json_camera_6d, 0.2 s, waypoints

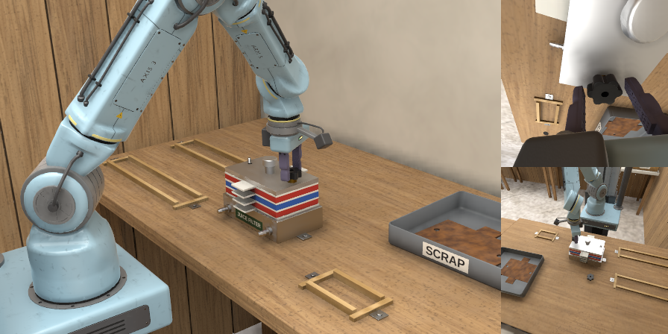R 71 14 1381, 6 93 35, 46 -34 82, 47. Base. Camera 634, -5 -94 -35
{"arm": {"position": [0.071, 0.014, 1.381], "rotation": [-0.888, -0.114, 0.445, 0.456, -0.338, 0.824], "gripper": 0.047}, "base": [0.000, 0.000, 0.000]}

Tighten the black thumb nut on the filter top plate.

{"arm": {"position": [0.079, 0.014, 1.381], "rotation": [-0.988, 0.000, 0.151, 0.141, -0.358, 0.923], "gripper": 0.047}, "base": [0.000, 0.000, 0.000]}
